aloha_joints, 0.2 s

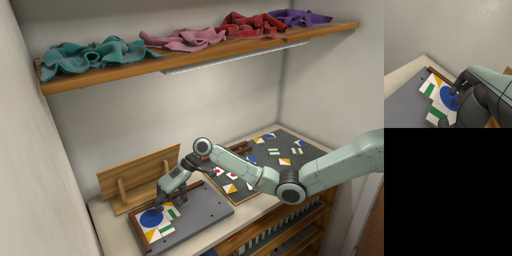R joints -43 41 76 36 -82 -45, 503 586 65, -1 21 -98, -6 98 21, 34, tips 20 19 134, 21 93 135, 8 52 90, -14 49 80. Torso joints 538. Camera -152 783 769, 79 -38 -48, -46 -89 -6
[-0.749, 0.707, 1.320, 0.625, -1.428, -0.777, 0.30, 0.020, 0.019, 0.134, 0.021, 0.093, 0.135, 0.008, 0.052, 0.090, -0.014, 0.049, 0.080, 0.538]

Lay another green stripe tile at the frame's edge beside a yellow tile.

[-0.748, 0.704, 1.317, 0.627, -1.424, -0.782, 0.30, 0.021, 0.019, 0.134, 0.021, 0.092, 0.135, 0.008, 0.052, 0.090, -0.014, 0.049, 0.079, 0.560]
